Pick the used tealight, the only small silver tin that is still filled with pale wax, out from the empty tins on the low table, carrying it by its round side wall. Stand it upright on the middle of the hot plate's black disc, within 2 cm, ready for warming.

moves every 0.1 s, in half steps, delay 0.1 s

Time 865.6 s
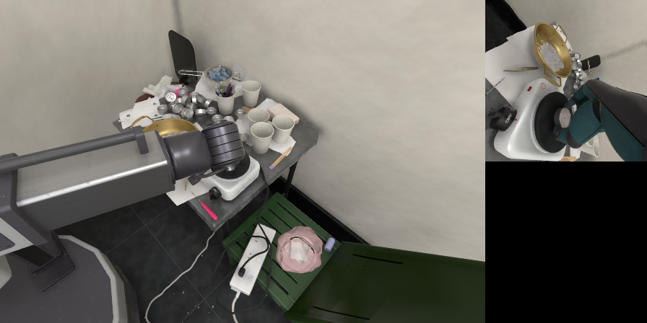C551 R494632359534592520448500585017t515521622i515572623m507533573r492528567l483531557e472582315

Rt500497500i500503500r501500500
Rt500493500i500508500m500501503r500501503l500500504
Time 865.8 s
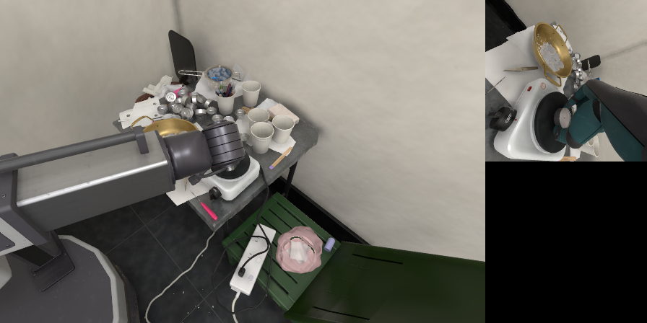C551 R494632359534592520448500585017t515521622i515572623m507533573r491528567l483531558e472582315

Rt500490500i500510500m500502505r500500504l500501505
Rt500490500i500510500m500502509r500500505l500501508
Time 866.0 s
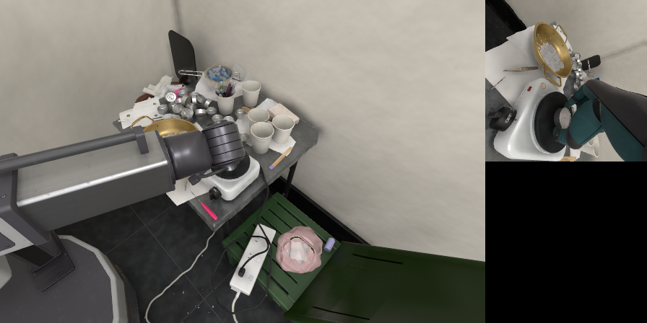C551 R494632359534592520448500585024t515517622i515577623m507534574r492529569l483531560e472582315

Rm500501506r500500505l500501505
Rm500501504r500501503l500501504
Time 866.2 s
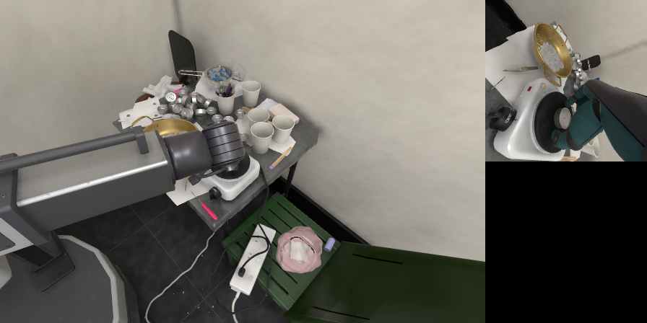C551 R494632359534592520448500585032t515512622i515582623m507535578r492529572l482532563e472582315

Rt500499500m500501503r500501502
R498488498t500501500m500501503r500501502l500501502
